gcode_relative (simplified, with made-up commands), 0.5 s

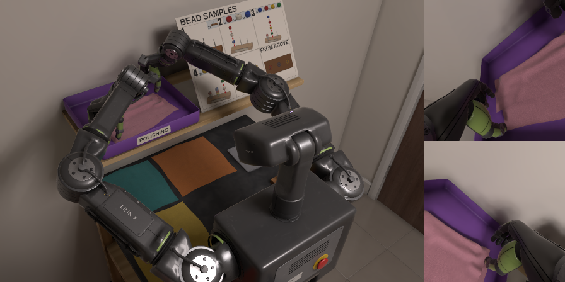R 669 -10 404, 9 2 -100, 99 13 9, 35, tips 15 22 125, 21 72 126, 4 72 125, -12 72 122, -27 74 109. L 566 189 373, -7 17 -98, -93 -37 0, 41, tips 15 -8 125, 15 -85 125, 6 -44 74, -10 -40 66, -21 -39 60. Base. Camera -353 470 1119, 62 -44 -65, -56 -82 2

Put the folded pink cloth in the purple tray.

T1 G91 G1 X0.0 Y0.0 Z0.0 A0.0 B0.0 C0.0 S35.6
T2 G91 G1 X-3.4 Y2.1 Z-4.6 A0.3 B-0.3 C0.7 S27.9
T2 M100 (thumb) 0.2 -11.1 -0.8
T2 M100 (index) 0.8 12.3 -0.9
T2 M100 (little) -0.2 0.0 -1.3
